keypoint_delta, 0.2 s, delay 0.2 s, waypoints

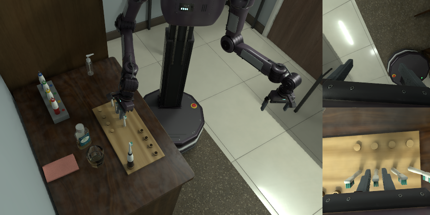R -125 1206 834, -24 96 -14, -52 -1 85, 26. L 661 1150 869, 0 100 0, -100 0 -4, 110. Base. Camera 1256, 6 80 59, 100 -7 0

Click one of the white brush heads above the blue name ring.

R500522501487500520513500476 L500500500499499500499499500 B500500500
